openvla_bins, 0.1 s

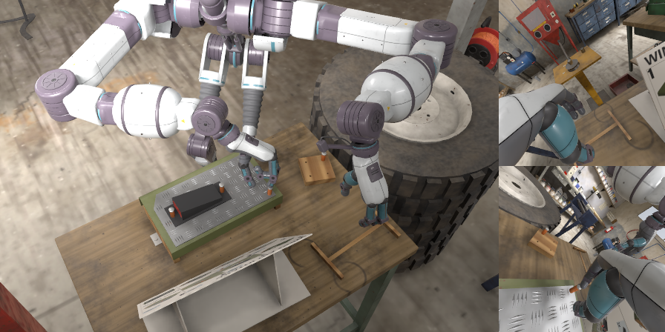R 33 45 1394, 8 84 54, 98 2 -17, 16, tips 21 33 153, 23 84 154, 9 54 93. L 273 100 1249, -9 49 87, -52 -77 38, 68, tips 22 -13 153, 33 -102 155, 9 -102 154. Base. Camera 1255, 0 -61 -79

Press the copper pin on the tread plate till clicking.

128 129 130 128 128 128 34 128 128 128 128 128 128 128 128 128 128 128 128 128 128 128 147 128 128 128 128 128 128 128 128 128 128 128 128
